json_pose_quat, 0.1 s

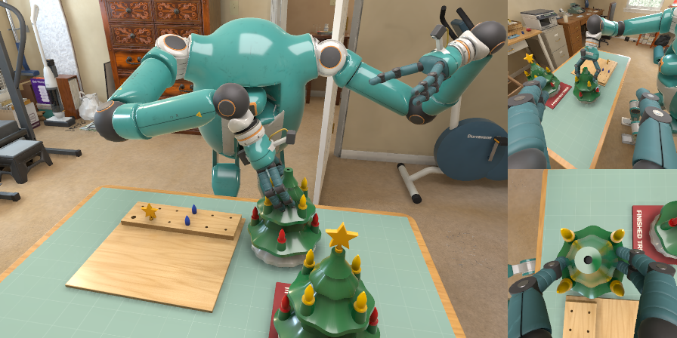R 513 42 155, 8 49 -87, 98 -17 -1, 71, tips 0 -46 145, 12 42 146, -12 43 146. L 428 290 365, 19 -89 -40, -98 -19 -4, 126, tips 0 75 145, 12 -74 147, -12 -74 147. Base. Camera 1129 -82 553, -87 8 -48, 8 100 1
{"right": {"position": [0.513, 0.042, 0.155], "rotation": [0.168, -0.741, -0.620, -0.194], "gripper": 0.071, "thumb": [0.000, -0.046, 0.145], "index": [0.012, 0.042, 0.146], "middle": [-0.012, 0.043, 0.146]}, "left": {"position": [0.428, 0.290, 0.365], "rotation": [0.334, 0.639, -0.543, 0.431], "gripper": 0.126, "thumb": [0.000, 0.075, 0.145], "index": [0.012, -0.074, 0.147], "middle": [-0.012, -0.074, 0.147]}, "base": [0.000, 0.000, 0.000]}

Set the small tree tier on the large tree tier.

{"right": {"position": [0.512, 0.043, 0.154], "gripper": 0.083, "thumb": [0.000, -0.052, 0.145], "index": [0.012, 0.049, 0.146], "middle": [-0.012, 0.049, 0.146]}}
